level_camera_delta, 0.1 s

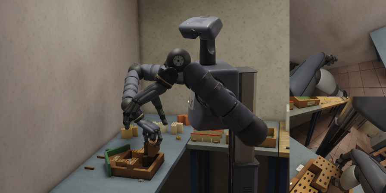R 12 669 1741, 1 100 5, 95 0 -30, 25, tips 15 24 124, 23 65 125, 6 64 125, -10 43 56, -22 42 51. L -11 370 1144, 0 100 0, 100 0 6, 96, tips 15 12 123, 21 -106 124, 4 -106 125, -13 -107 122, -28 -104 102. Base. Camera 797, -1 24 97, 100 4 0

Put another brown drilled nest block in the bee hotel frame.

R500505500500500500485t502525492i498487496m500489495r500500500l500500500 L500500500 B500500500
